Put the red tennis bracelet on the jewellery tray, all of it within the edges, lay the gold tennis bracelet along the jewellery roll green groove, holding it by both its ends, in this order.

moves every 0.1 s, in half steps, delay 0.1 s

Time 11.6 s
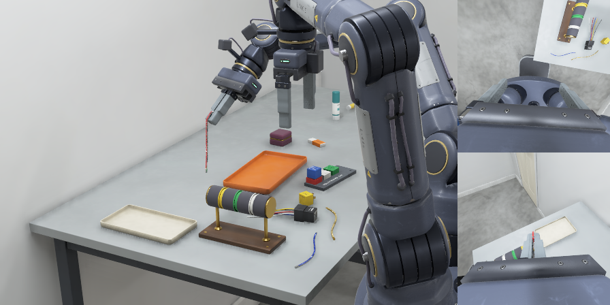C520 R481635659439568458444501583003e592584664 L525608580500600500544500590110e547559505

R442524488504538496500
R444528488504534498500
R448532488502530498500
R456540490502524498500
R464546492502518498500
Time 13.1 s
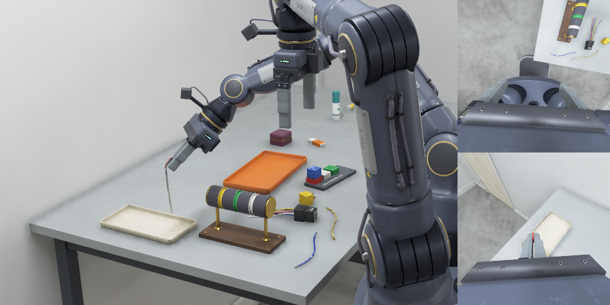C520 R458659654431571485480500598003e571586657 L525608579500600500544500590110e547559505

hold
hold
hold
hold
hold
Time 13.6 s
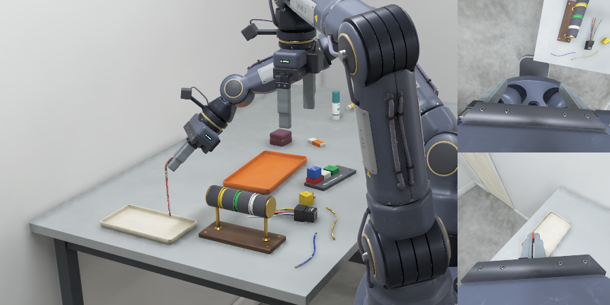C520 R458659654431571485480500598003e571586657 L525608580500600500544500590110e547559505

hold
hold
hold
hold
hold
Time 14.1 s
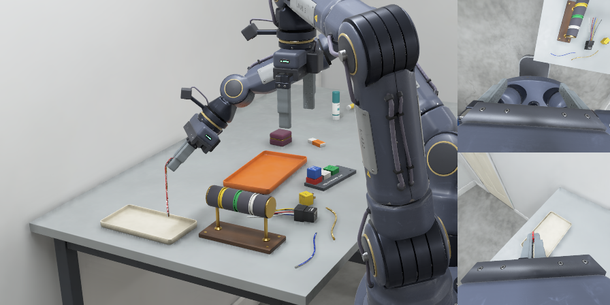C520 R458659654431571485480500598003e571586657 L525608580500600500544500590110e547559505

hold
R502508498
R502518498
R498534500
R494544504
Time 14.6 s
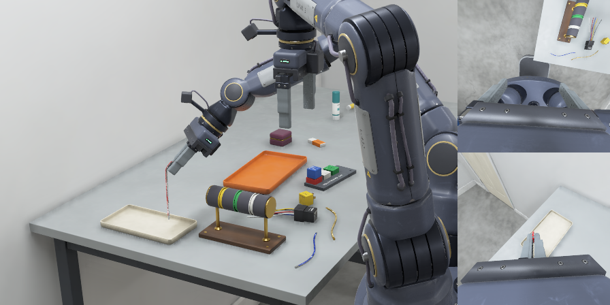C520 R458662654431571485480500598003e570587658 L525608579500600500544500590110e547559505

R482552510
R468552516
R458552520
R452550524
R450550526
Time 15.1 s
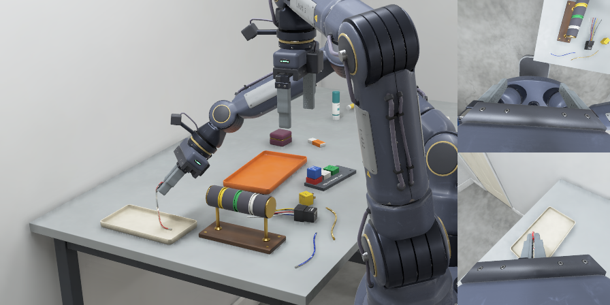C520 R450677659431571485479501598003e562598662 L525608580500600500544500590110e547559505

R448552528
R450550528
R452548524
R456544520
R466536518
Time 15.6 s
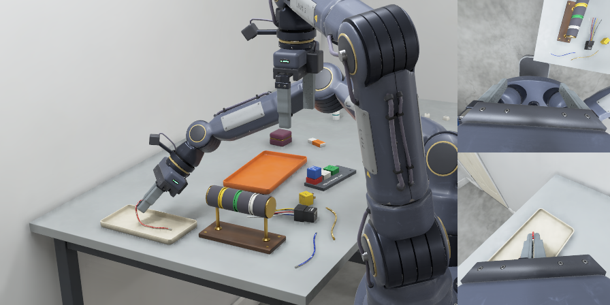C520 R436691666431571485479501598003e549618662 L525608580500600500544500590110e547559505

R480522512
R490510506502500500521
hold
R500498500
hold
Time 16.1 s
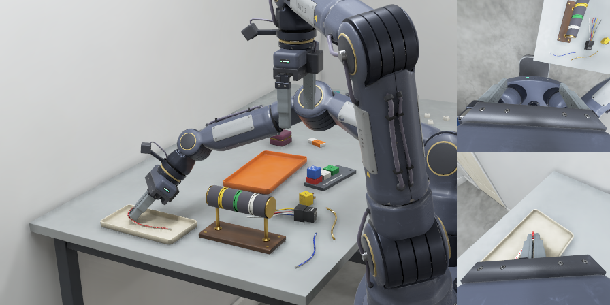C520 R432696668431571486479500598004e544627659 L525608579500600500544500590110e547559505

hold
hold
hold
hold
R504488498
R508474498 L502500500500500500492
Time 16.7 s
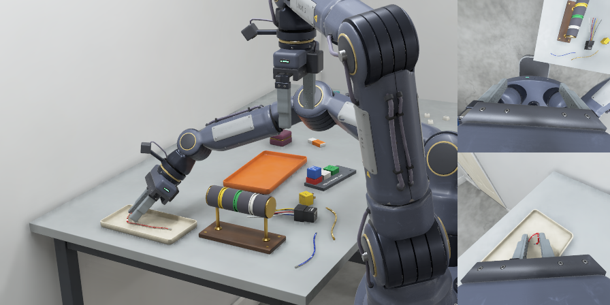C520 R432696668431571486479500598024e544627659 L525608580500600500544500590110e547559505

R516454500 L504506502500502500500
R526442500502496500500 L506516508500506500484
R540434502504490498500 L510530516500510500500
R554434502508482494500 L514542526500512500492
R564442505512476492500 L518550532500516500500
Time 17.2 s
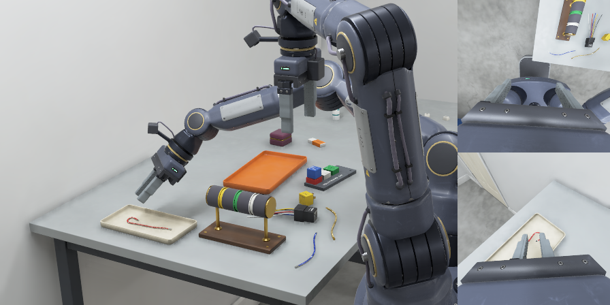C520 R439682669433572484475498597024e550617662 L526613582500600500549500587087e547558507

R572448505514470492500 L518560536500518500492
R578458505514466490500 L518562538502518500500
R578462505516466490500 L520562538502520500492
R582470505516466490500 L520564540502520500500
R584484505516466490500 L518562538502520500492
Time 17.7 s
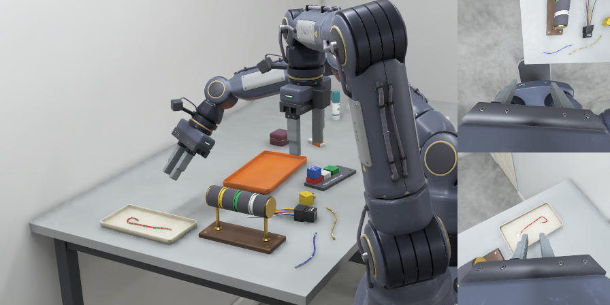C520 R458670671444580477448488585024e563603666 L531630593500600500563500577070e546558516

R584498505516464490500 L518562538500520500500
R586510505516464490500 L518562538500520500492
R588516505516466490500 L518562538502520500500
R590518505516466488500 L518564538502520500492
R590518505516466488500 L520564538502520500500
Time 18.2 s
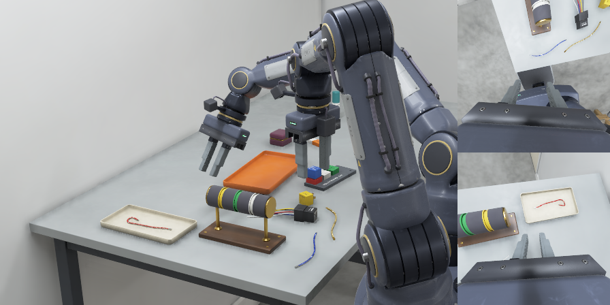C520 R481672673459588474423482561024e576596669 L535647604500600500577500564047e544560530

R588518505516468490500 L518562538502518500492
R590518505516466490500 L518562538500518500500
R586516505516466490500 L518560536500520500492
R586518505516466490500e540484500 L518564536502520500500
R588518503516466490500e542484498 L518564538502520500494
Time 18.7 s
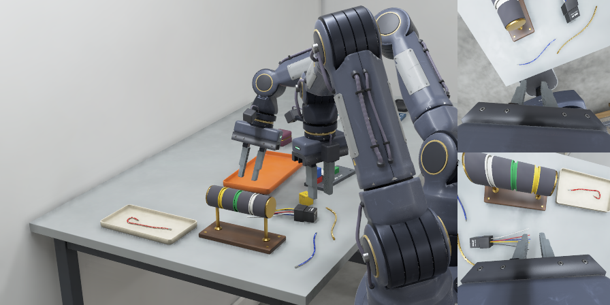C520 R505677675475594478407483531024e588590668 L540665615500600499587500549030e543566546

R590518505516468490500 L520562540502520500500
R588518505516468490500 L518560538502520500500
R588524505516466490500 L518558538502520500500
R586528505516466490500 L518556540500520500500
R584532505516468490500 L520550542500520500500
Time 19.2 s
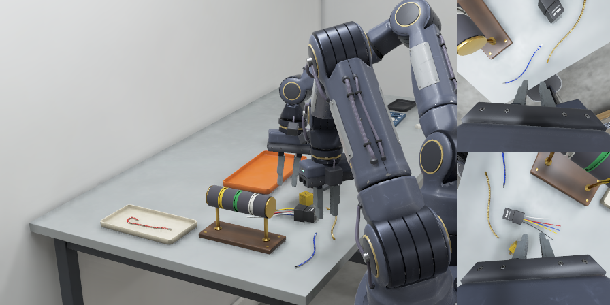C520 R531684677490599488401490496024e600584665 L545683628500600499595500530024e542577565

R586534505516468490500 L520548542502522500497
R576532503514472492500 L518538536502520500500
R566528501512476492500 L516532532502518500500
R548520500508482494500 L512522524502512502497
R530512500506490496500 L506514514500508502497
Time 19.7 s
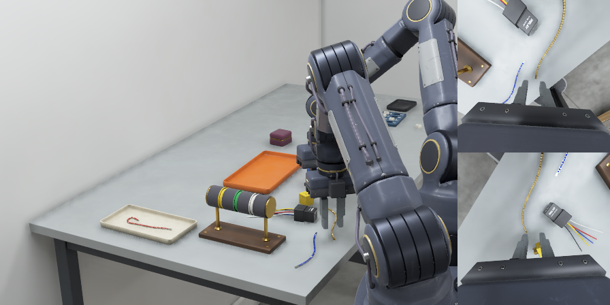C520 R549692678499600498404498472024e605581663 L549693637500600500599500514021e543586574

R514504500504496498500
L502500498
L502498498
R500498496500500500500
hold
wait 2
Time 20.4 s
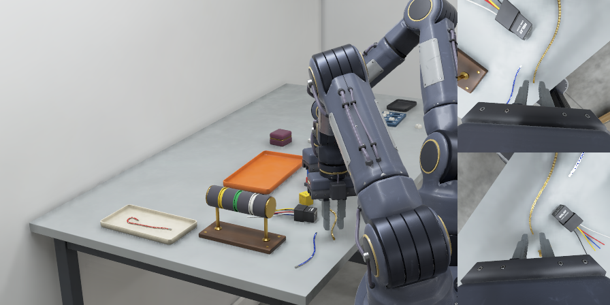C520 R551693678500600500405500469024e606580662 L550694639500600499599500512021e543588577

hold
hold
L500496496
hold
R502498498
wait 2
R502508498500500500494 L502508496502500500497
R504520500 L502518494502500500496
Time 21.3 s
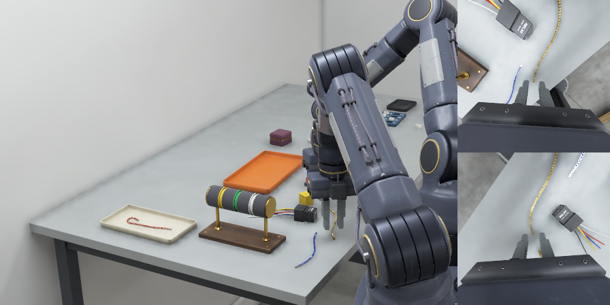C520 R551693678500600500405500469024e606580662 L550694639500600500599500512021e543588576

R506530500 L502528494
R506534498 L502530496
R504524498 L502524496
R502512498 L500512498
R500504498 L500504498
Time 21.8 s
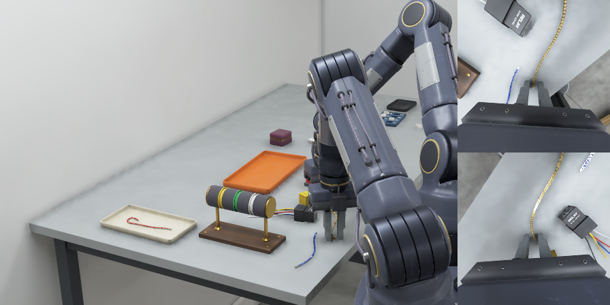C520 R552701679500600500405500469018e604584666 L550701638500600500599500512017e543591579

hold
hold
R500502496500500500482 L500502498500500500483
hold
hold
L500502498500500500500
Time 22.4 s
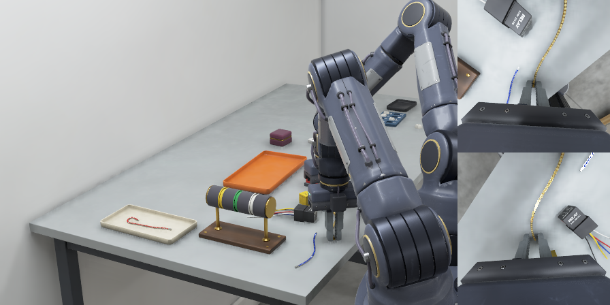C520 R552701678500600500405500469011e604584666 L550701638500600500599500512003e543591579

hold
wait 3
R502498498 L500498498
R500490496 L500492498
R498476494498502500500 L496478498502502500500
R494464490496506502500 L490466498506506498500
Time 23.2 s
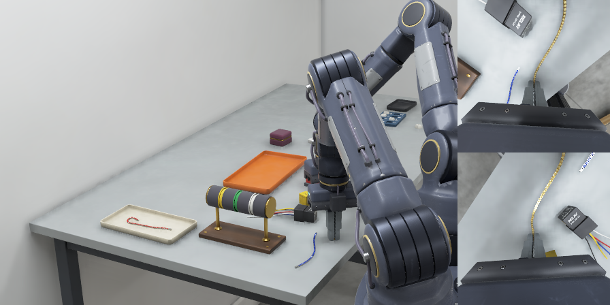C520 R552700678500600500405500469003e604584666 L550700638500600500599500512002e543591579

R488454488492514502500 L478456496510510498500
R480448486486520502500 L468450494512514498500
R476444484482524502500 L460446492514518496500
R474444484482526502500 L454444490516520496500
R472442484482528502500 L450442490520522496500
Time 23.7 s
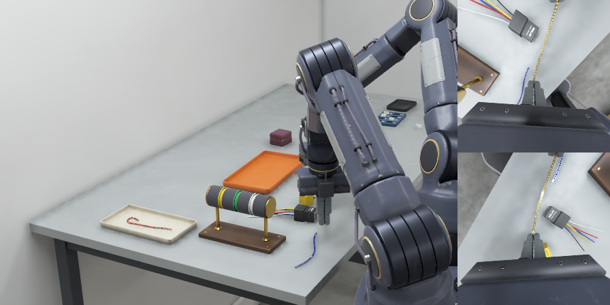C520 R548688675498599490402496483003e607580662 L543689637503600509600497501002e536583570

R472442482480528502500 L452442488520522496500
R474440482480528502500 L452442488518522496500
R474442484480528502500 L452442490518520496500
R472444484480526502500 L452444490518520496500
R470444484480526502500 L450444490518522496500
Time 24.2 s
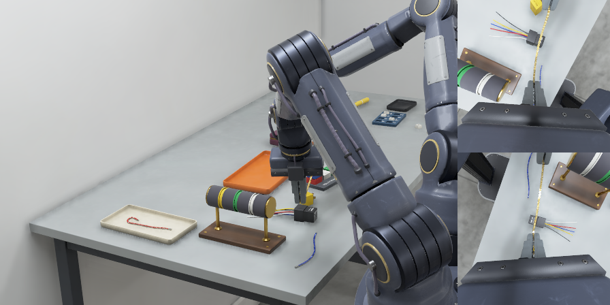C520 R541673672491596474401494510003e608577659 L530673635510596525598495480002e523577553

R466452482482526502500 L446454488518520496500
R462466480486524502500 L446466486516516496500
R456480478488520502500 L440478484514514496500
R450492478488516502500 L438490483512514498500
R446500478488514502500 L436500483510512498500
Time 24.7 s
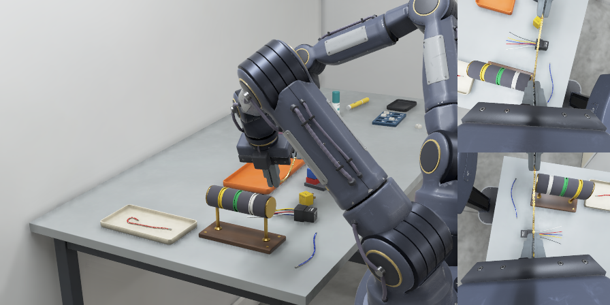C520 R531662667483591463406496533003e606577659 L515663632518591537593497463002e511578538

R444502476490514502500 L432504481510510498500
R442502474492516502500 L432504481510510498500
R444500476492514502500 L436500481510510498500
R450500480492512502500 L442500484508510498500
R458500482492512502500 L452502486506508498500
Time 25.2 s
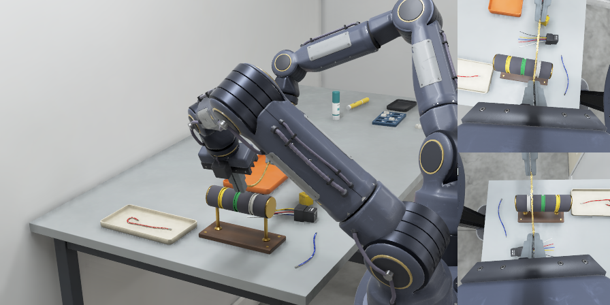C520 R515663661476587457411498546003e598582664 L497663628524587543588499453002e501585531

R470500486494508502500e484516512 L466500490506506500500
R482498490e490512510 L480498492504504500500
R492498494500502500500
R500498496500502500500 L498500498
R502498498
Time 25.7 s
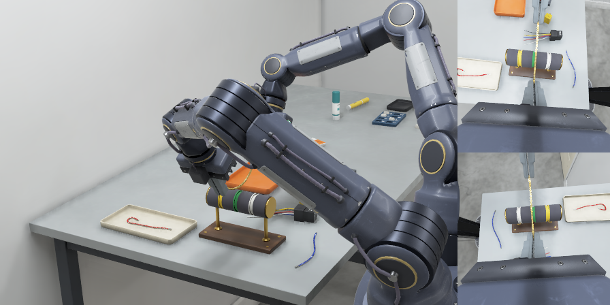C520 R507663658473585455414500551003e594585666 L488663626527585545586500449002e496589528

hold
hold
hold
hold
hold
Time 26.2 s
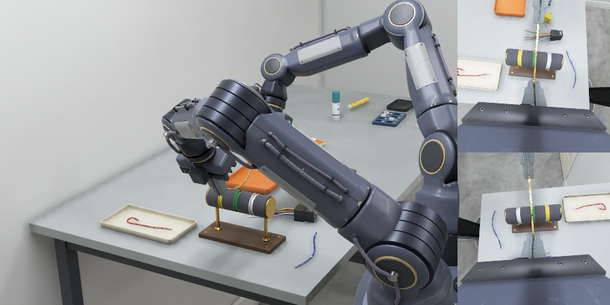C520 R508663658473585454414500551003e595585666 L488664626527585545586500449002e496589528

R502502500 L500502498
R504508500 L500506500
R504514502500502500500 L500512502500502500500
R504518502 L502518504
R504522502500502500500 L502522502500502500500
R504524500 L502524500
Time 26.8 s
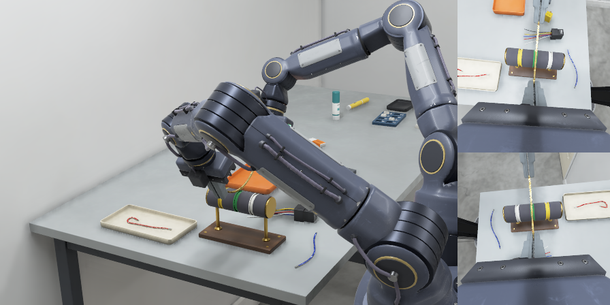C520 R508666659472585455415500552003e594586667 L488666627528585545585500448002e495591530

R502526498 L500526498502500500500
R502530498 L500530498
R500534496498500502500 L502534498504500498500
R498536492494500504500 L504536502506500496500
R496536488494500506500 L508536506508500496500
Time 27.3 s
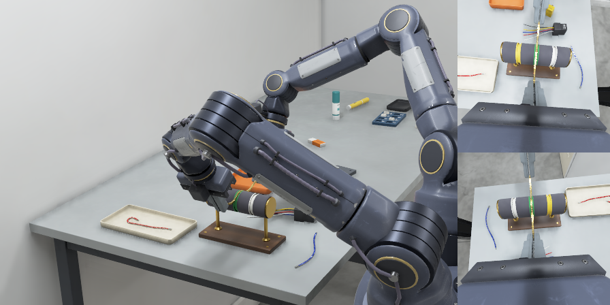C520 R508674659472584454415500553003e593589669 L488675627529584546585500447002e493595531

R494536486494500506500 L510536510508500496500
R490532482492500506500 L512532516508500496500
R486528476490500506500 L514528520510500494500
R486524474490500506500 L516522522510500494500
R486518474492502506500 L516518520510500494500
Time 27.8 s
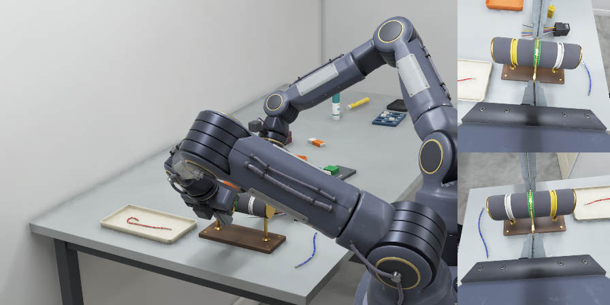C520 R506684655468579448415500552003e591597674 L490684631532579552585500447002e488603532

R490512478494502504500 L514512518508500496500
R492506484496500504500 L510506512506500498500
R496500490
R500498496498500500500
hold
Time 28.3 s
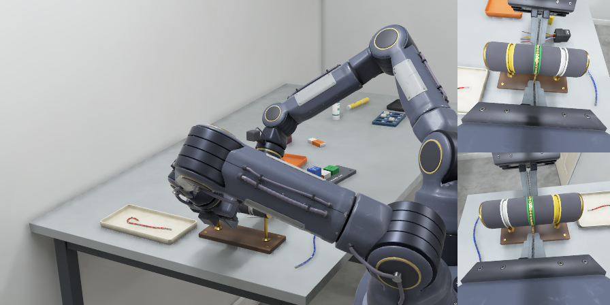C520 R503687651465575444415499553003e590601677 L493687636535575557585500447002e486608533

hold
R502498496500500500522 L502498498500500500522
hold
hold
hold
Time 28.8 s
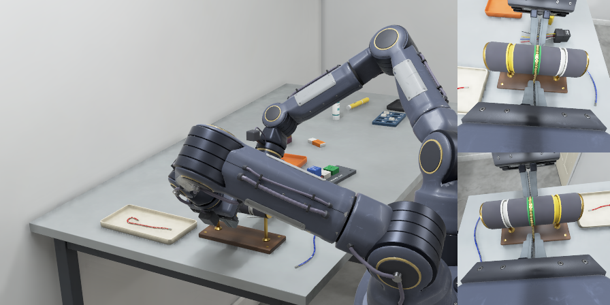C520 R503687651465574443415500553011e590602677 L493687635535575557585500447002e486608533

hold
hold
R500498500502500500504 L500498498500500500504
R502494502 L498494494
R506486506500500500514 L496488488500500500514
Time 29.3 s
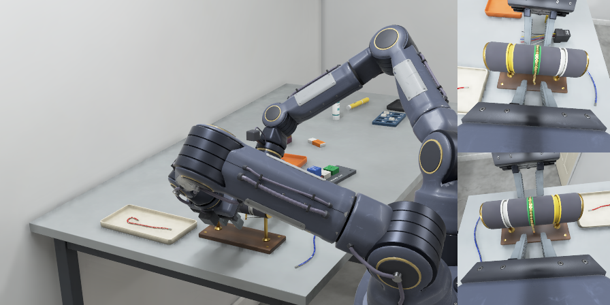C520 R503687651465575444415500553029e590601677 L493687636535575557585500447028e486608533

R512474514 L490474480
R516462522500500500522 L486462474500500500522
R520448528 L482446468
R524434532500500500529 L480434464500500500529
R524422532 L478424462
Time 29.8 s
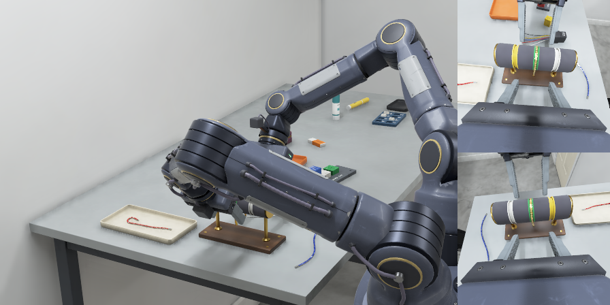C520 R506679656465575444415500553064e594597675 L490679630535575557585500447063e487603527

R524418532 L480420462
R520424530 L482424468
R516434524 L484432472
R512452516 L488450480
R510468510 L494468486
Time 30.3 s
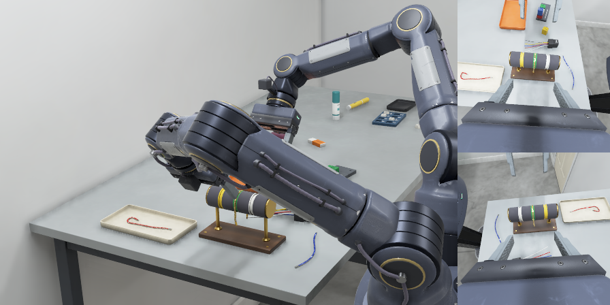C520 R511659665465575444415500553086e601589670 L485660622535575557585500447085e492594518

R506486504 L498486492
R502494500 L500494496
hold
hold
hold
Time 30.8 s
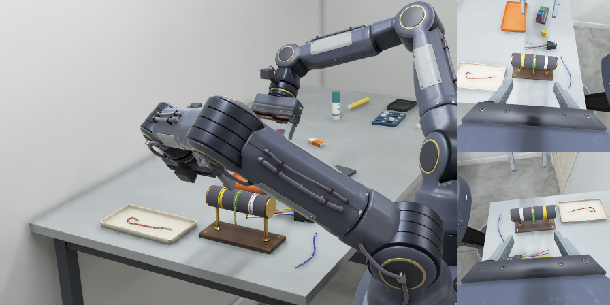C520 R513655666465575443415500553086e602588669 L484655620535575556585500447085e493592516

hold
hold
hold
hold
hold
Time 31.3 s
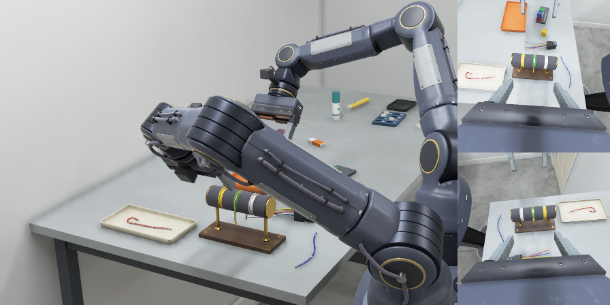C520 R513655666465575443415500553086e602588669 L484655620535575556585500447085e493592516

hold
hold
hold
hold
hold
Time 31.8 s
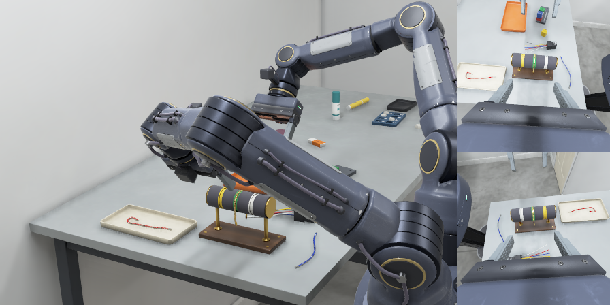C520 R513655666465575443415500553086e602588669 L484655620535575556585500447085e493592516

hold
hold
hold
hold
hold
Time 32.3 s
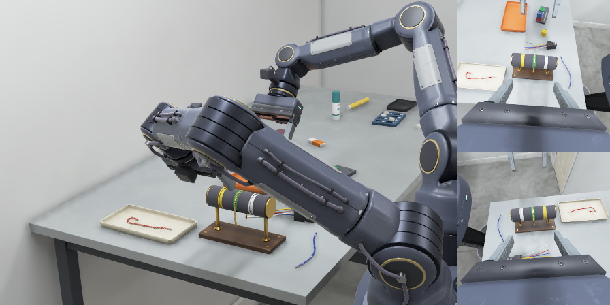C520 R513655666465575443415500553086e602588669 L484655620535575556585500447085e493592516

done
